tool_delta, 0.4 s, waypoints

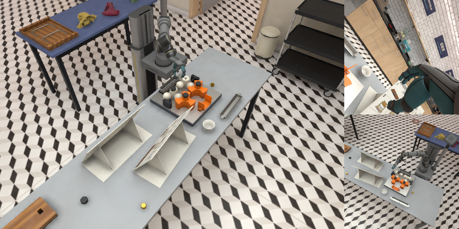R 46 1010 1206, 1 91 -41, 71 -29 -64, 49, tips 12 8 104, 20 70 105, 6 70 105. Base. Camera 1334, 0 75 66, 100 -1 0

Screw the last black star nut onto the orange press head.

R494510492490502477500t500500500i501500500m500500500
